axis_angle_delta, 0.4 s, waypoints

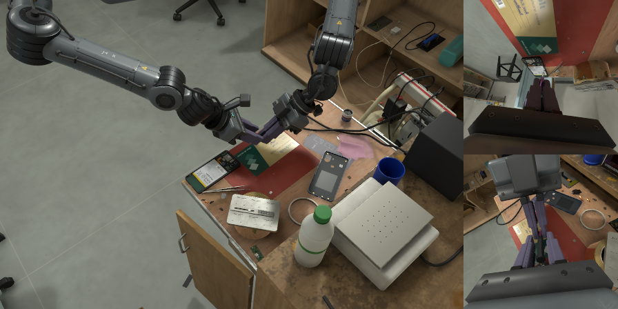R 509 186 890, 0 71 -71, 100 0 0, 26. L 509 216 872, 0 -68 -73, 100 1 0, 8. Camera 1137 -42 1696, -58 15 -80, 27 96 -1

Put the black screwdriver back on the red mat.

right position: -0.1 -5.0 4.1; rotation: -0.12 0.37 -0.92 3.8; gripper: 4.0
left position: 0.0 1.2 -0.5; rotation: 0.71 0.31 0.64 4.0; gripper: 0.6
